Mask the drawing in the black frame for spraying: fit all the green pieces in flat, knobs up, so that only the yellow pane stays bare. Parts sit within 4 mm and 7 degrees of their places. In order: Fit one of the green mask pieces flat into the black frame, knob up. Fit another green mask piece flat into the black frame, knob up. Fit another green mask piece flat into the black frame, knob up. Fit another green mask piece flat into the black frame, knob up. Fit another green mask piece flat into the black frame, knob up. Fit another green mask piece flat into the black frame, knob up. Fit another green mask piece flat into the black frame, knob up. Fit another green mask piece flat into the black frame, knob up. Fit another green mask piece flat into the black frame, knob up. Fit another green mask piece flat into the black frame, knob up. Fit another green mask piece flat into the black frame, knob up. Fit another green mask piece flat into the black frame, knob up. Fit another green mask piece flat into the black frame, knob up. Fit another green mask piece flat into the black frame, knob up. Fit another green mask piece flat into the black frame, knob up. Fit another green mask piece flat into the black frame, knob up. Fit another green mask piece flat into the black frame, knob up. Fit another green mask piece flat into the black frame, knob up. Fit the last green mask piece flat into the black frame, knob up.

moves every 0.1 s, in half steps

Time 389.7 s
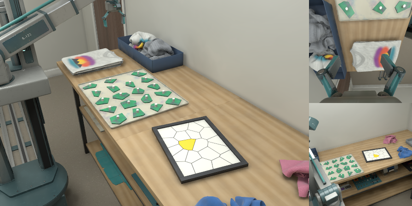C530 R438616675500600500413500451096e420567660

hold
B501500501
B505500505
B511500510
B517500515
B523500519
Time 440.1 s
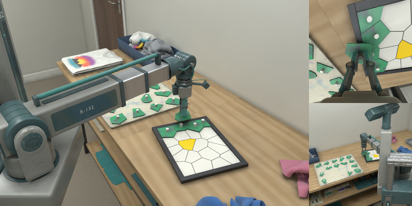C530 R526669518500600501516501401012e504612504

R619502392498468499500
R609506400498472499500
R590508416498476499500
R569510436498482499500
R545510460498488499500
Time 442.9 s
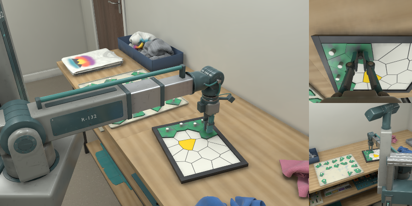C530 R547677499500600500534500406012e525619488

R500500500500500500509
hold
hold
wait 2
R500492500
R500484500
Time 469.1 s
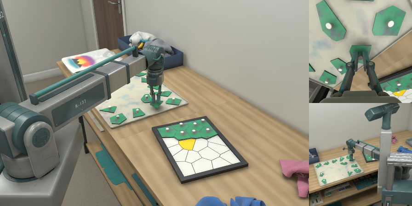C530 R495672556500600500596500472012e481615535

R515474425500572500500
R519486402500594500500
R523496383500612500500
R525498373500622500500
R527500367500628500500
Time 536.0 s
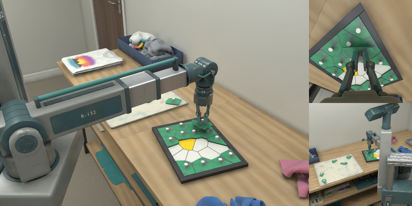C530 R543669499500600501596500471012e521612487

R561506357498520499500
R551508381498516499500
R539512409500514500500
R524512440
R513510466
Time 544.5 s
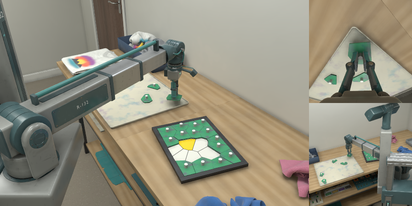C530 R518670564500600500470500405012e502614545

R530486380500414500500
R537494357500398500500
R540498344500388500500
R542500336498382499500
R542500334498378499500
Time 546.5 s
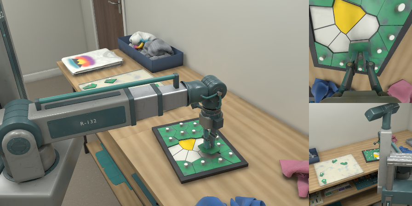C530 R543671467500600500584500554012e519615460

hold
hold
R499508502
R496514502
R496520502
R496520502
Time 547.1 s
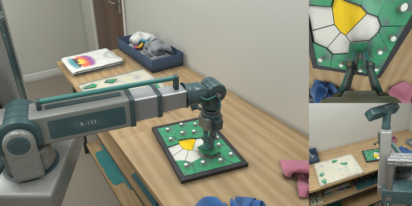C530 R543673467500600500584500554012e519616460

R497520501
R500520500
R504514498
R508508495
R507504497
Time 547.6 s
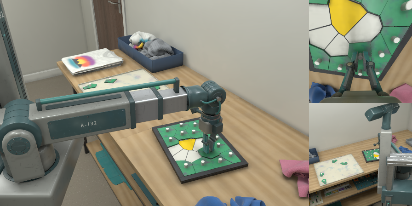C530 R543676467500600500584500554012e519619460

R504504498
R501506498
hold
R500504500
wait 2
R500502500500500500510
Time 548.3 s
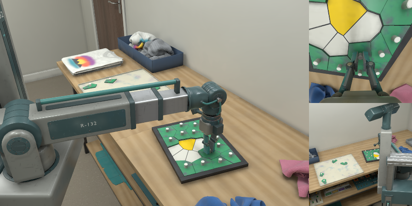C530 R543677467500600500584500554012e520619459

R500502500500500500509
hold
hold
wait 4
R500492500
R500482500
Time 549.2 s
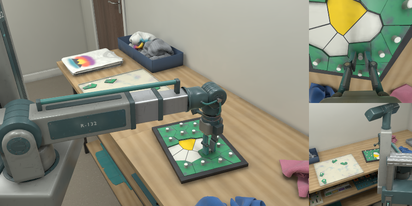C530 R543677467500600500584500554021e519619459

R497468505500504500500
R493460515500508500500
R482460534500520500500
R470466554500534500500
R454478584500554500500
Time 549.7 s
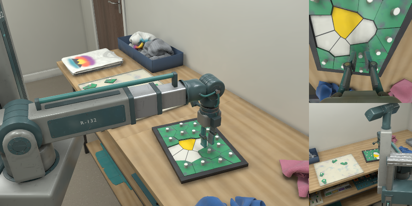C530 R541670471500600500589500546021e517614463

R441488609502570501500
R429496630502584501500
R422498642502592501503
R418500649500596500500
R418500652500598500500
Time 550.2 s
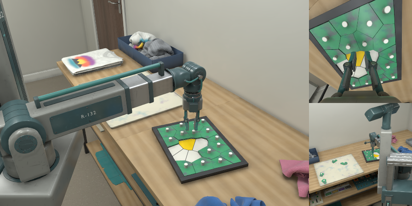C530 R528669495500600500600500494022e506612483

R417500653502598501500
R418500652502598501500
R417500653502598501500
R417500653502598501500
R417500653502600501500
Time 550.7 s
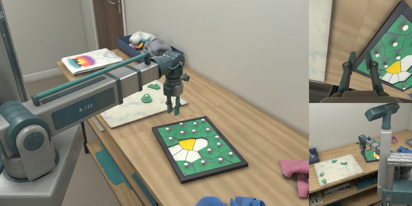C530 R512669526500600499575499434024e493612509

R415500652502600501500
R415500652502600501500
R416502650502598501500
R419502650502596501500
R422502645502594501500
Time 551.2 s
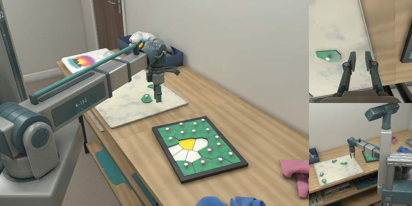C530 R495669555500600500517500401024e481612535

R429504630500584500500
R440508611500572500500
R456516581500554500500
R469522556502536501500
R484522530502520501500
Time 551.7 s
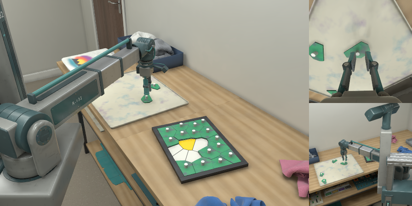C530 R484671576500600499471499404024e472614554

R491518515
R497512505
hold
hold
hold
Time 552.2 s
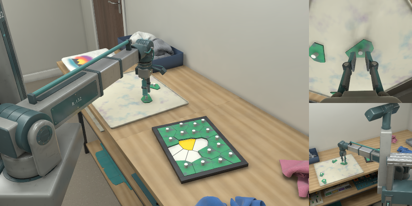C530 R483673578500600500467500405024e472616556

hold
R502510501
R502520501
R502528501
R502528501
R500522500
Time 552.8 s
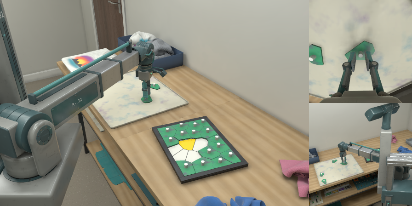C530 R483677578500600500467500405024e472619556

R500516500
hold
hold
hold
R500500500500500500476
hold
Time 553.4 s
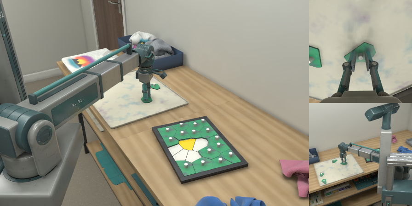C530 R483679578500600500467500405024e472621556

hold
hold
hold
hold
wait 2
R500490500
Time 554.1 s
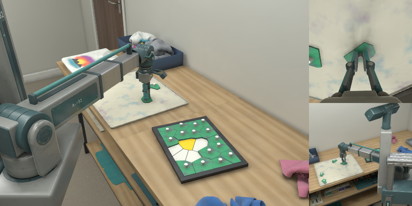C530 R483679578500600500467500405012e472621556

R500478500
R503462495500496500500
R508452486500490500500
R519450465500476500500
R531458441500458500500
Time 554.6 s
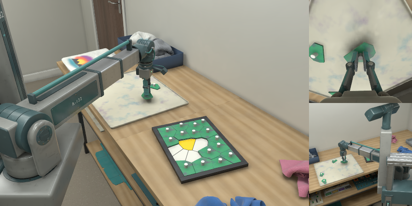C530 R484672576500600500472500404012e473615554

R548474412500434500500
R562486386500414500500
R575494363500396500500
R582498348500386500500
R585500343498382499500
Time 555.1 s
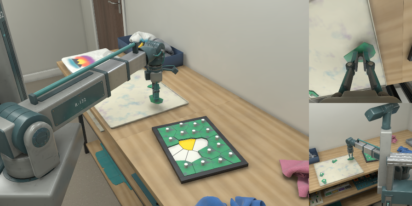C530 R496669554499600501528501404012e482612534

R586500342499380497500
R587500340499378497500
R587500340498378499500
R587500340498378499500
R587500340498378499500
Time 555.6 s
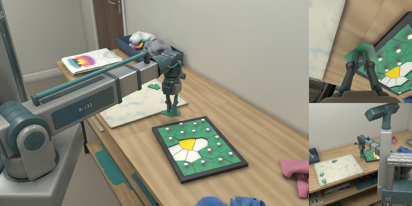C530 R514669523500600500589501455012e495612506

R587500340498378499500
R586502342498380499500
R581504350498386499500
R574506362498394499500
R562508386498412499500
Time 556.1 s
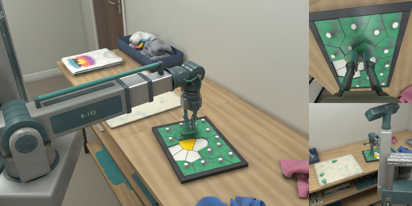C530 R530669493500600500595500532012e508613480

R548512412498432499500
R531512444500456500500
R519510469500474500500
hold
R503502495
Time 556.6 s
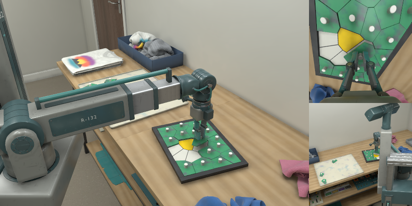C530 R536671481500600500580500560012e514614471

hold
hold
hold
R500506500
R497514501
R497518501
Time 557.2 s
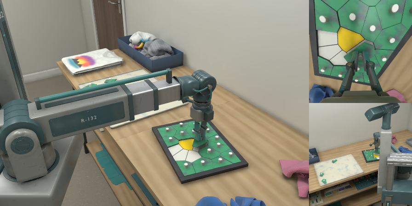C530 R536672481500600500579500561012e514615470

R497520501
R499520502
R499520502
R502516504
R507508504
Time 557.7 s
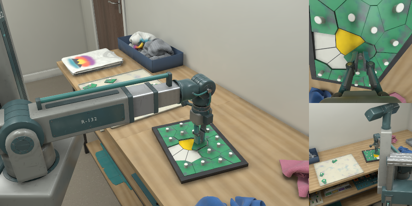C530 R536676481500600500579500561012e514618471

R507504504
R505504503
hold
R500504500
R500504500
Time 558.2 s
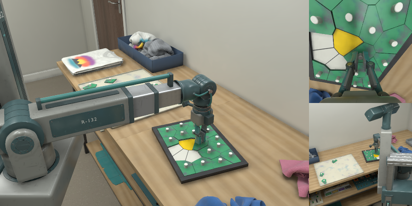C530 R537677481500600500579500561012e514619471

hold
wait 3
R500502500500498500510
R500502500500498500509
hold
R500502500500500500500
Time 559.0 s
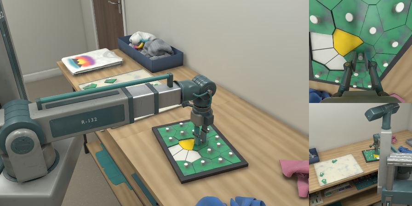C530 R537677481500600500579500561021e514619471

R500500500
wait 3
R500492500
R500482500
R497468505
R492460514
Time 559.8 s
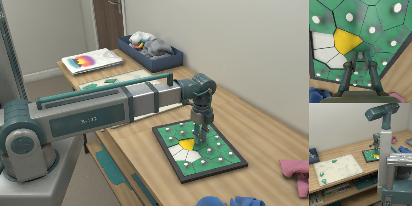C530 R537675481500600500579500561021e514618471

R479460532
R462468552
R443478580
R425488605
R411496624
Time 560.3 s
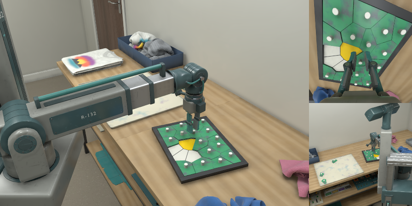C530 R529669493500600500579500561021e507613481

R404500636
R399500640
R397500644502500501503
R397500644
R396500645
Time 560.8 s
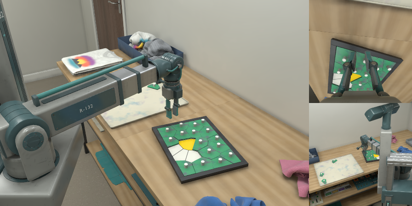C530 R510669520500600500579500561024e491613503

R398500646
R398500646
R398500646
R397500644
R397502644
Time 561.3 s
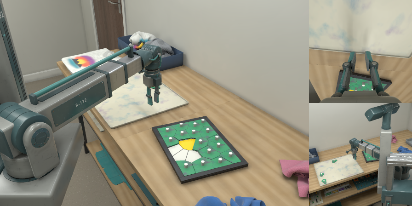C530 R490669549500600500579500561024e475612528

R396502645
R396500645
R396500645
R396500645
R396500645
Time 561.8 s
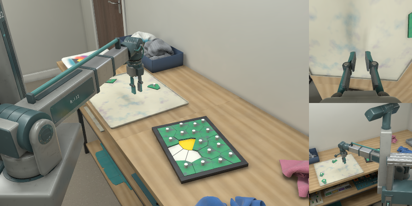C530 R470669577500600500579500561024e459612554

R398500646
R397500644
R397500644
R397500644
R398500642
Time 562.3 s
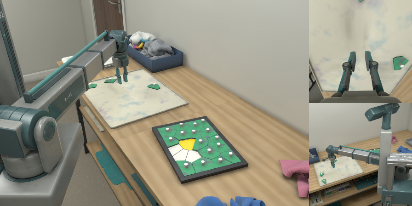C530 R449669606500600500579500561024e443612582

R403500638500500500503
R412504622
R425508605
R445516576
R464522553
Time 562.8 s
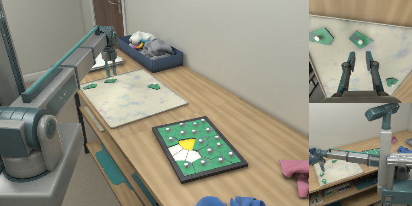C530 R433670629501600500579500561027e429613605

R480522530
R489518514
R497512505
hold
hold
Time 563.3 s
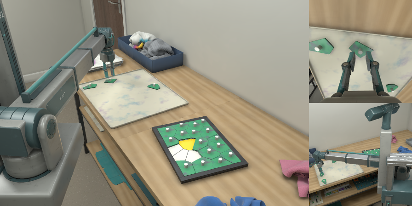C530 R430673633500600500579500561027e427616608

hold
hold
R498510499
R497520501
R497528501
R499528502
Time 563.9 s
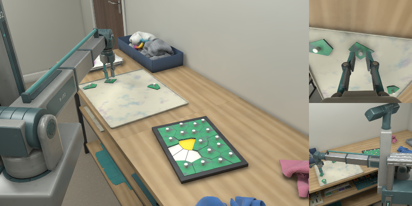C530 R430676633500600500579500561027e426618608

R500522500
R500514500
R500508500
hold
R500502500500500500473
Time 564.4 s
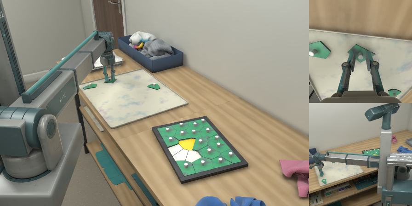C530 R430679633500600500579500561027e426621608

hold
hold
hold
hold
hold
hold
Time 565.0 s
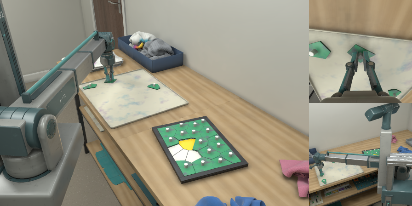C530 R430679633500600500579500561012e426621608

hold
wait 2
R500490500
R500478500
R503462495500502500500
R507452485500506500500
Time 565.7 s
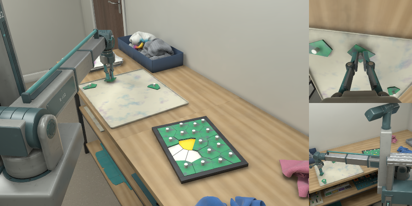C530 R430675633500600500579500561012e426619608

R518452466500516500500
R531458441500526500500
R546474411500540500500
R559486386500550500500
R570494365500560500500
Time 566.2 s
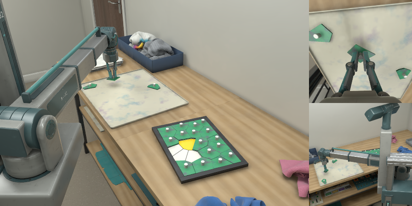C530 R438669618500600500591500541012e432613596

R578498351500566500500
R579500345500570500500
R581500341500570500500
R581500341498572499500
R581500341498572499500
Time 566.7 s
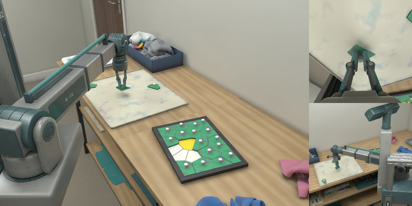C530 R454669588500600501600500495012e445612566

R581500341498572499500
R581500341500570500500
R581500341500570500500
R581500341500570500500
R581500341498570499500
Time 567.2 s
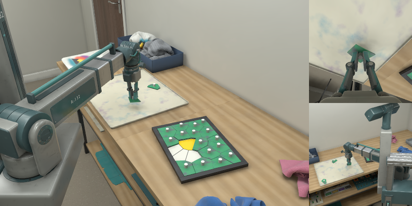C530 R470669556500600501586501449012e457612536

R583500342498572499500
R583500342497572501500
R583500342498572499500
R581500341498570499500
R581500341498570499500
